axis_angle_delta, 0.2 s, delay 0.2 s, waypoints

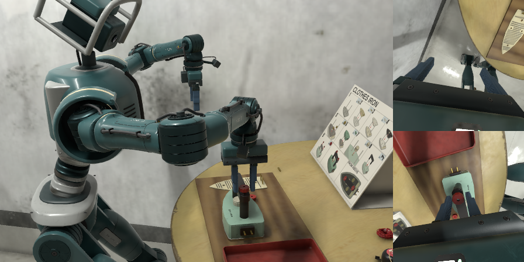R 413 -214 927, 0 0 -100, -100 1 0, 33. L 341 297 1008, 0 1 -100, 0 -100 -1, 110. Base. Camera 203 -1235 1467, 9 93 -35, 99 -10 -4

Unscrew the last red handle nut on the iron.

right position: 0.1 0.0 0.1; rotation: 0.00 0.00 -1.00 2.4; gripper: 0.2
left position: 0.0 0.0 0.0; rotation: -0.94 -0.31 0.11 0.4
base: 0.0 0.0 0.0
